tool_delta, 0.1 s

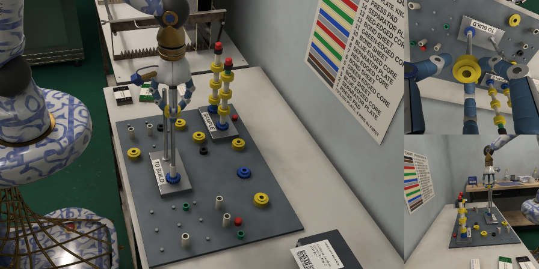R -47 621 783, 0 100 0, -10 0 100, 38, tips 0 -39 145, 19 8 146, -20 8 145. Base. Camera 913, 3 67 74, 100 -4 0

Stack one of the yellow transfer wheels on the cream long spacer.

R500498500500500500486t500498501i494496498m505497498 B500500500
